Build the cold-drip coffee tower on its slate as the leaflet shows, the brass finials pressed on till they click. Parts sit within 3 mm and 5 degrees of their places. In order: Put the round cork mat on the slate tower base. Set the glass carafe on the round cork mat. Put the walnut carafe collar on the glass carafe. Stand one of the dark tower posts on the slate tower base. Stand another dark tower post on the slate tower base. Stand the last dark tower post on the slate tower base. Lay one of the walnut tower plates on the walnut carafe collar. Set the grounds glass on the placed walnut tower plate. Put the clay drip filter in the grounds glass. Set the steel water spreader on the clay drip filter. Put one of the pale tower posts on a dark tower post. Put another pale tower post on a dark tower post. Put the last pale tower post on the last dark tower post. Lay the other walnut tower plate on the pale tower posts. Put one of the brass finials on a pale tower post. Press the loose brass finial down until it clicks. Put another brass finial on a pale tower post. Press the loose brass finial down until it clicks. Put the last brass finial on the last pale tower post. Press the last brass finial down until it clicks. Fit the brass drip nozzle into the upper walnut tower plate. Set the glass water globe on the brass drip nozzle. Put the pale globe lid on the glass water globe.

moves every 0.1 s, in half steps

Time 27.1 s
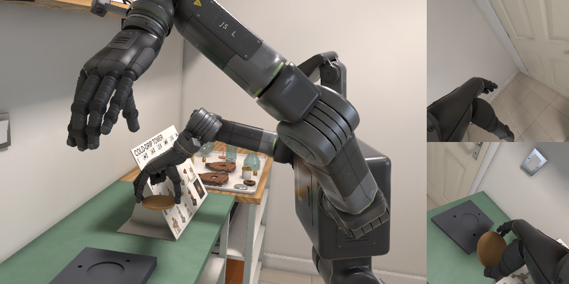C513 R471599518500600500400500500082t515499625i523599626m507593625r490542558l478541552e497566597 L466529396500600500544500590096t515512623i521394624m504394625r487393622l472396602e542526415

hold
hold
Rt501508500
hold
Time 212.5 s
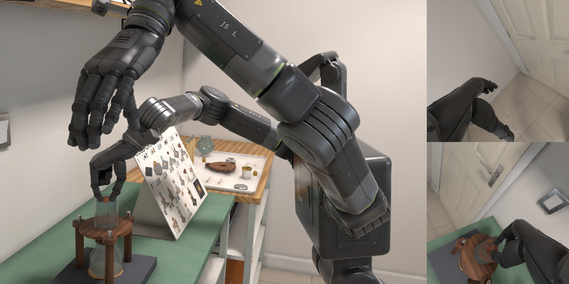C513 R443591495497600499403496475004t515533624i516560626m507544567r490541559l479541553e501545575 L467529396500600500543500590096t515512623i521394624m504394625r487393622l472396602e542526415

R504496501
hold
Rm500500501r500500501l500500501
Rm500499503r500500502
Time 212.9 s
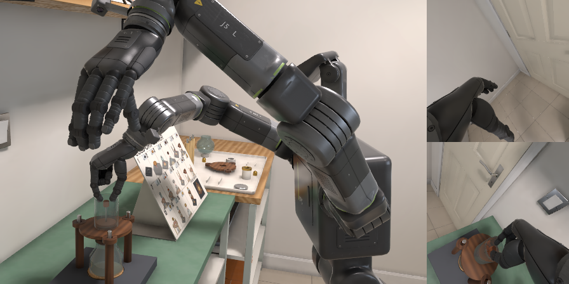C513 R443591495496600499403496475005t515533624i516561626m507544567r490541559l479541554e501545575 L467529396500600500543500590096t515512623i521394624m504394625r487393622l472396602e542526415

Rm500500505l500499502
Rm500500505r500500502
Rm500501503r500500502l500500502
Rm500500502l500500502
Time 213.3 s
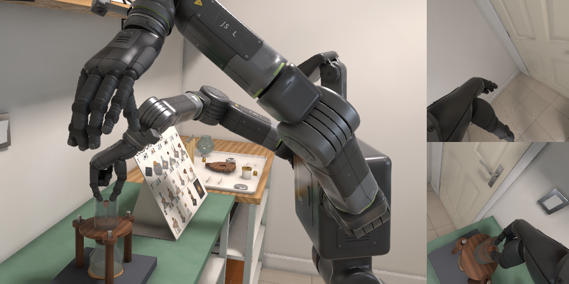C513 R443591495496600499403496475005t516533624i516561626m507544572r491541562l478540556e501545575 L467529396500600500543500590096t515512623i521394624m504394625r487393622l472396602e542526415

Rm500500502r499500502
Rr499500502l500500502
Rt499499500r500500502
Rr500500502
hold
Rr500499501l501499501
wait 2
R501490503
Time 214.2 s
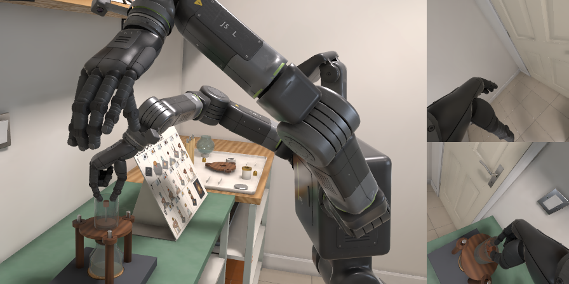C513 R443591495497600499403496475006t515532624i516561626m507544574r490540566l479539559e501545575 L467529396500600500543500590096t515512623i521394624m504394625r487393622l472396602e542526415

R501482503
R504478501
R504480501
R501484503
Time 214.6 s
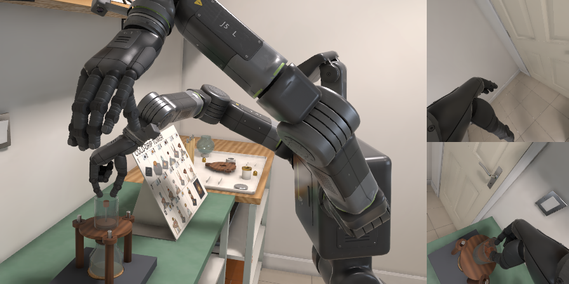C513 R443587495497600499403496474006t515532624i516561626m507544574r490540566l479539559e501544575 L467529396500600500543500590096t515512623i521394624m504394625r487393622l472396602e542526415

R501488503
hold
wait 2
Rt500499501i499502501m500500501
Rt500490502i500513502m499501509
